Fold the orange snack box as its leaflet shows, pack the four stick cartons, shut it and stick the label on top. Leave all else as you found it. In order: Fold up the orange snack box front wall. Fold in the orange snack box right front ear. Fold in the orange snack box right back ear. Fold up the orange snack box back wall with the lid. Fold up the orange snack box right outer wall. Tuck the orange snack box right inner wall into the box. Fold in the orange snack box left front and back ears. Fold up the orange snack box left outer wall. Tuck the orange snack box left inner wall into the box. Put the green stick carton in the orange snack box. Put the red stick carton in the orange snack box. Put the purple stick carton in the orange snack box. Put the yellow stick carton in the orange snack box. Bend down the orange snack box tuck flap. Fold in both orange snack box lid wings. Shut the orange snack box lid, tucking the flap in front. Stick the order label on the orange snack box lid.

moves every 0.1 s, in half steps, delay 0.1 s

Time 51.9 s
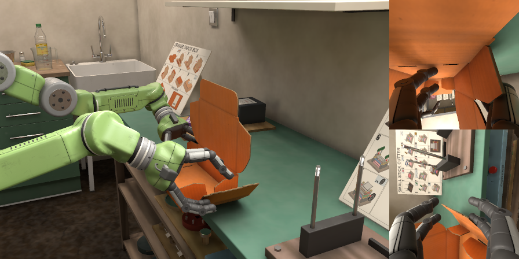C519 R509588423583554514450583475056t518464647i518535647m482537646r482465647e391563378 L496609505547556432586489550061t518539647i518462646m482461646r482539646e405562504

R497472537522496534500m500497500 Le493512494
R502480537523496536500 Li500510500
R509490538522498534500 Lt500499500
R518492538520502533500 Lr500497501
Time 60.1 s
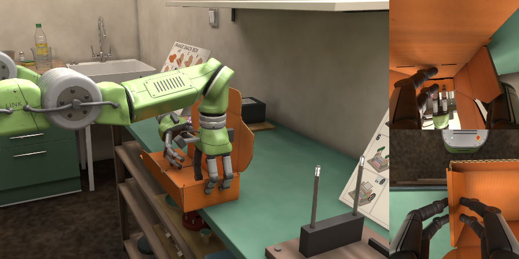C519 R509605453499600501459499591015t518486644i518517645m482517645r482486644e444540411 L497609506547555432586489550062t518539647i518461646m482461646r482539647e405563504

R502492495
R503492497
hold
hold
Lr500499499
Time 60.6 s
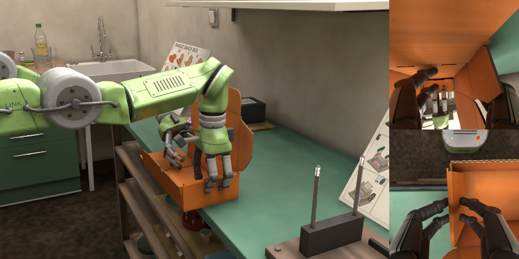C519 R509604453499600501460499591014t518486644i518517645m482517645r482486644e444540411 L497609506548555432586489551062t518539647i518461647m482461646r482539646e405563504

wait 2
Li500497502
Ri500465479m500465479
Rt500514494i500471485m500472485r500523489
R505500496t500510496i500476489m500477489r500517493
R505504497t500507497i500480491m500480491r500514495 Li500497501
R504508498t500506497i500482492m500483492r500512495
R502510499t500505498i500485493m500485493r500510496
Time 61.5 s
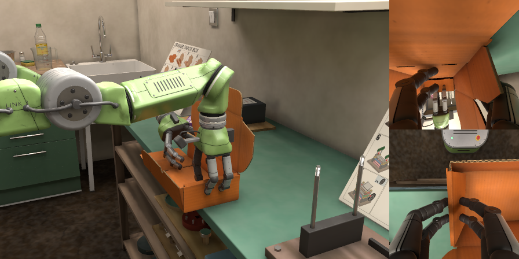C519 R509605453499600501459499591015t518485645i518517645m482517645r482485645e444540411 L497609506547556432586489550062t518539647i518461647m482461646r482539646e405563504

R501516497t500504498i500486494m500487494r500509496
R501522497t500504499i500488495m500488495r500509497
R501528497t500504499i500489496m500489496r500508498
R501530497t500505498i500490497m500492498r500509497 Li500495500
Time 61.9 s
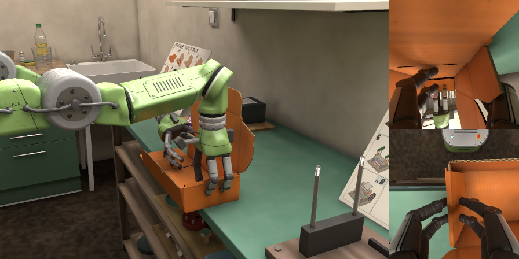C519 R509605453500600501459499591016t518484645i518516644m482516644r482484644e445541411 L496609505548555432586488550061t518539647i518462647m482461646r482540646e405563504

R502532495
Ri500491498 Li500494500
Li500493501r500497501
Rt500505499m500493499r500509498 Lt501500500
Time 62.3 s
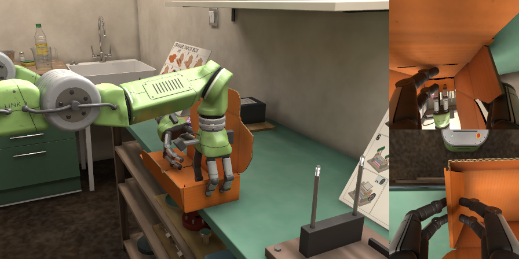C519 R509606453500600501459499591016t519484644i518516643m482516643r482484644e445541411 L496609505548555432585488551060t518539647i518463646m482461646r482540647e405563504

Ri500492498 Li500492501
Rr500508498 Lr500496500
R500526496t500503499i500495499m500496499r500505498
R500516496t500500499i500499500m500499500r500501500 Li500492501
R500508496t500499500i500501500m500501500r500499500 Lt499500500
R500502496t500499500i500501500m500501500r500499500 Li500492500
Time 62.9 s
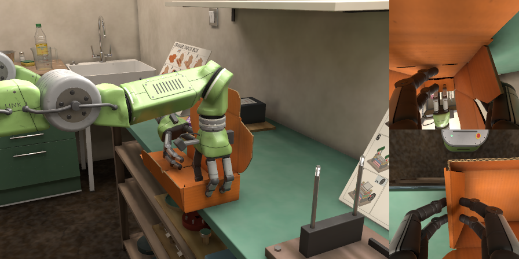C519 R509606453500600501459499591018t519482644i518517643m482517643r482483644e445541411 L497609506548555432585488551062t519539647i518461646m482461646r482539647e405563504

R500498496t500498500i500502500m500502500r500498500
Rt500497500i500502501m500502501r500497500 Li500493501
R500498500t500491501i500509502m500509502r500490501 Li500494501
R498498505t500490502i500512503m500512503r500490502 Lr500498499
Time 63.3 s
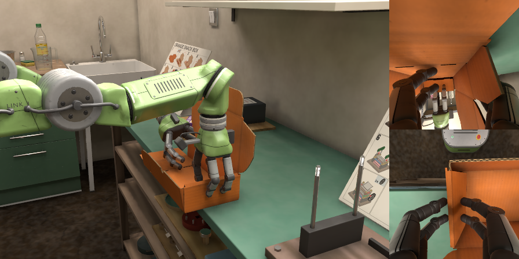C519 R509605453499600500459500591027t519478645i518521644m482522644r482479645e444541411 L497609506548555432585488551063t518539647i518460646m482461646r482538647e405563504

R497498508i500514503m500514503r500491502
R495500504t500495501i500511502m500511502 Lr500499499
Ri500508501m500508501r500497500 Li500495502
Rm500504500r500498500 Lr500499500
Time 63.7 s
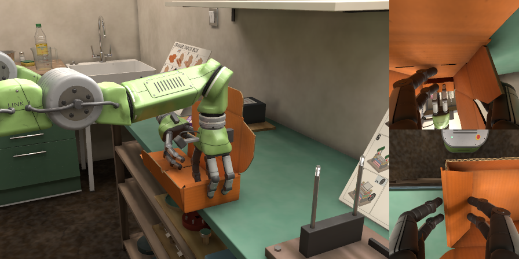C519 R509605454500600500460500591050t519470647i518536647m482536647r482470646e444540412 L497609506548555432586488551063t518539647i518460646m482461646r482539646e405563504

Ri500499500m500501500
Ri500495499m500499500
R500500500t500502500i500498499m500500499r500502500
R500496500t500508500i500500499m500493499r500507500
R500492500t500512500i500501500m500488500r500512500
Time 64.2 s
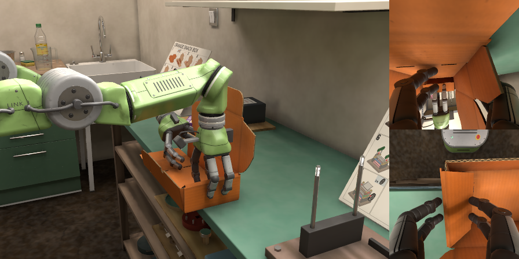C519 R508605454500600500460500591049t519470647i518535647m482537647r482470646e444540412 L497609506548556432586489550063t518539647i518461647m482461646r482539646e405563504

R498490501t500511500m500496500r500511500 Li500495501
R498490501t500503498i500490499m500493499r500506498
R500490500t500502497i500488498m500494498r500504497
R500490500t500508497i500483497m500485497r500510496
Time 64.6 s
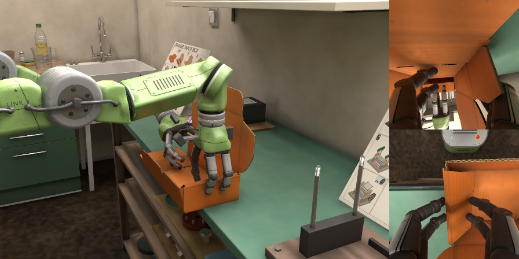C519 R508603454500600500460500591037t519479646i518532646m482531646r482479646e444539412 L497609506547556432586489550063t518539647i518461647m482461646r482539646e405563504

R499492498t500509498i500487498r500511497
R499492498t500509498r500512497 Lt501500501r500498501
R501490497t500510497i500493498m500493498r500513496
R502490499t500511497i500492498m500493498r500514495
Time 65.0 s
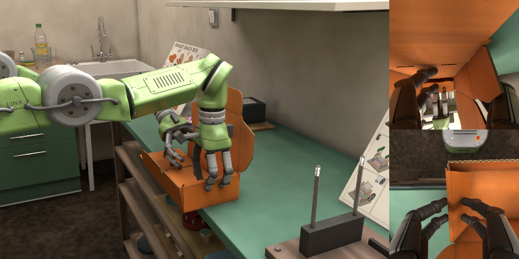C519 R509602453499600500459500591020t519483645i518519644m482520645r482483645e444539411 L497609506547556432586489550063t519539647i518461647m482461646r482539647e405563504

R502492499t500511497i500491498m500492498r500515495 Lt500499500
R500492500t500511496i500489497m500490497r500515494
R500494500t500511496i500488497m500489497r500516494 Li500496501
Rt500511495i500487495m500489496r500516493
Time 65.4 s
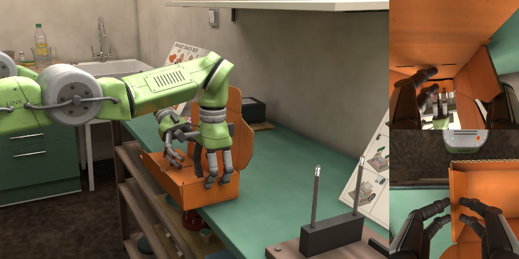C519 R509601453499600500460500591012t519488645i518517644m482517644r482488644e444538411 L497609506548555431585489551062t519539647i518461647m482461646r482539647e405563504

Ri500486495m500488496r500516493 Lt499500499
Rt500508496i500490496m500492497r500513494 Lr500499499
Rt500506498i500493498m500495499r500509497
Rt500504499i500496499m500498500r500507498
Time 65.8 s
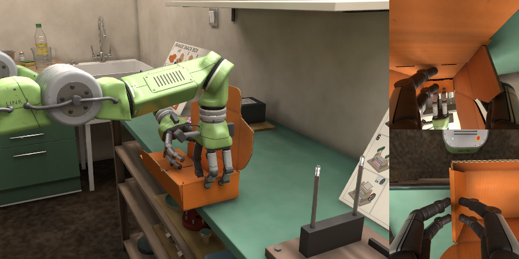C519 R509601453499600500460500591011t519488645i518516644m482516644r482488644e444538411 L497609506548555431585489551062t518539646i518461647m482461646r482539647e405563504

Rt500503499i500497499m500499500r500505498
Rt500502499i500499499r500502499
Rt500501499i500500499m500500499r500501499
Rt500500499i500500499m500500499r500500499 Lt501500500
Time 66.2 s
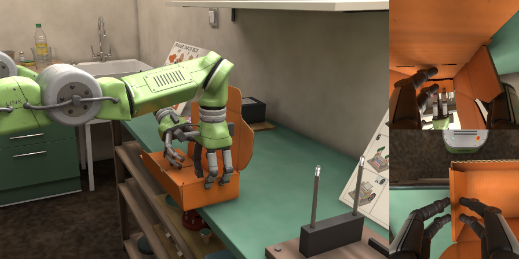C519 R509601453499600500460500591015t519487646i518517645m482518645r482486645e444538411 L497609506548555431585489551062t518539646i518461647m482461646r482539646e405563504

Rt500500499i500501500m500501499r500500499
hold
Rr500502499
R499500498i500499500
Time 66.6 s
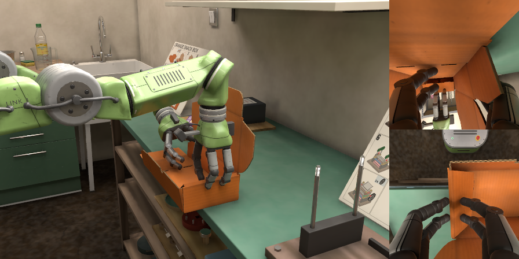C519 R509601453500600500459500591019t519484646i518519645m482519644r482484645e444538411 L497609506547556432586489550062t519539646i518461647m482461646r482539646e405563504

R500500496t500503499r500503499 Lr500498500
Lt499501500
R501500497r500504499 Lt499501501r500498501
Ri500498499m500499500r500504498
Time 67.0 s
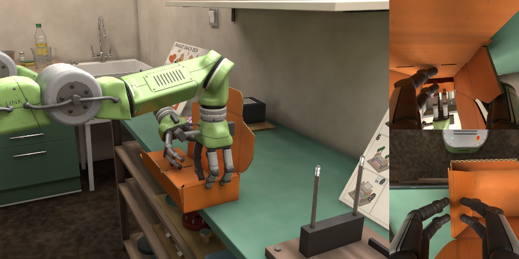C519 R509601453500600500460499591018t519485645i518520645m482519644r482485645e444538411 L497609506547556432586489550062t519539646i518461647m482461646r482539646e405563504

Rt500503498i500497499
Li500497501
R502504499
R505506496500498500500 Lt500499500
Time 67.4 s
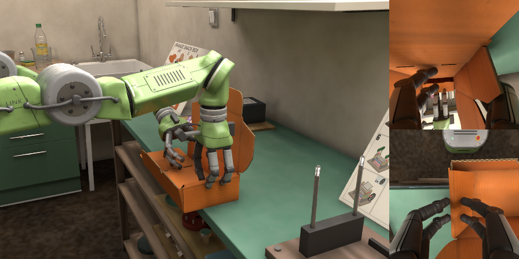C519 R509601452499600500460500591017t519486644i518520645m482519644r482486644e445538411 L497609506547556432586489550063t518540647i518461647m482461646r482539647e405563504

R505510496i500496499m500498500
R503514497t500502500 Lr500499499
R503518497 Lt501499499
R503520497r500502500
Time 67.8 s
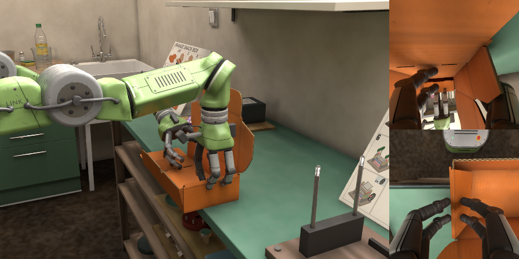C519 R510602452500600501459499591016t519487644i518519644m482519644r482487644e445539411 L496609506548555432586488550062t518539647i518461647m482461646r482539647e405563504

R500524496t500501500i500496500
R500526496 Lr500498500
Rt500501500 Li500495501
Rt500501500i500495500m500497501r500502500
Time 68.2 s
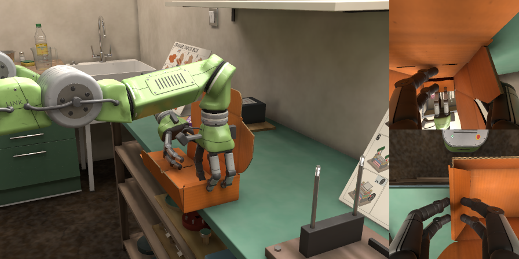C519 R510603453500600502459498591017t519487645i518520644m482520644r482486644e445539411 L496609505548555432586488550061t519538646i518462647m482461646r482540646e405563504

Rt500501500i500494500
Rt500501500 Lt499500500r500497500
Rm500496500 Lt499503500i500493501m500498500r500499500
R499516494i500493499 L497508499t499509500i500486501m500492500r500506500
R497512495m500495499 L498502501t500517500i500478500m500487500r500514500
L499494503502500504500t500518500i500469498m500483500r500521499
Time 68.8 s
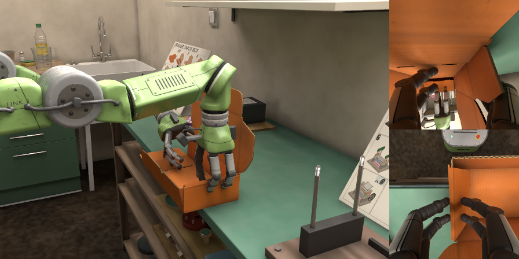C519 R510603453499600502459498591018t519486645i518520645m482520645r482486645e445539411 L497609506548556432586489550075t518548646i518457648m482455647r482545647e405563504

Ri500493500r500503499 L497490503498500510500t500516500i500464495m500482500r500526498
R497512495497500499500t500502499m500494499 L499482503494500516500t500515500i500463491m500482500r500529496
L501478502490498520500t500515500i500484497m500482499r500529494
Ri500493499m500494498 L502476504489498525500t500515497i500495498m500482496r500516495
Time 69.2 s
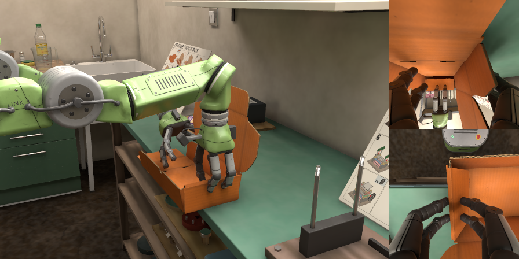C519 R510603453500600501459499591018t519485645i518519645m482519645r482485645e445539411 L496606507542557429586500551126t518569647i518416641m482432647r482580644e408560506

L500480504488500527500t500516494i500498498m500482493r500512493
Rt500503499 L502478504488500526500t500517490i500492493m500482489r500512489
Rt500504498r500504498 L501482502488500526500t500518487i500485490m500481488r500513490
L501482502489500525500t500513489r500508494
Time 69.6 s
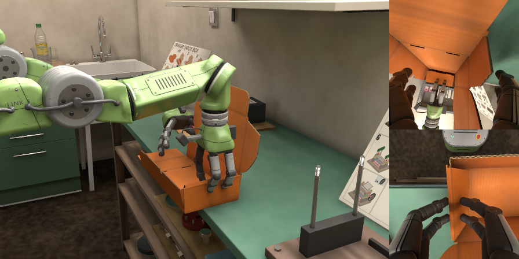C519 R510603453500600501459499591017t519485645i518518645m482519645r482485645e445539411 L496602508532557424584520551126t518590637i518410637m482410637r482595634e414553511

Ri500493498m500495498r500505498 L501484502490500522500i500492495r500503498
Rt500504498 L500490500
Rt500505498
hold
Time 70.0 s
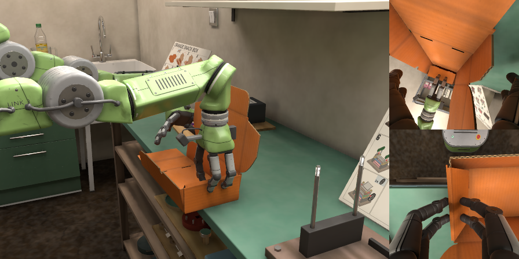C519 R510603453500600501459499591017t519485645i518519645m482519644r482485645e445539411 L496600508526556422581530549126t518598630i518403632m482403632r482598631e418549513

Rm500494498 L499498498500500500500
Rr500506499 L497500497
L476502487
Rt500506499 L453502475500498500500
L442504470
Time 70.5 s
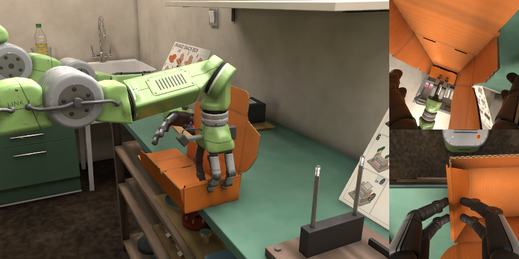C519 R510603453500600501459499591017t519485645i518519645m482519644r482486645e445539411 L491600506527557422581531550126t518598630i518403632m482403632r482598631e413552510

Rr500506498 L445504472501498497500
L465510481505500491500
Rt500505498 L484518490506500484500t501499501
Rm500493498 L496520495506500484500
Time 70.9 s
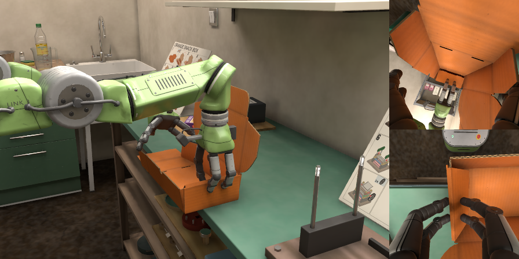C519 R510603453500600501459499591017t519486645i518519645m482519644r482486645e445539411 L484602503531557424582524552126t518598629i518403632m482403632r482598631e403558504

L498520496504500489500
L500514496t500498501
hold
Rt500506497i500492498m500492498r500505498
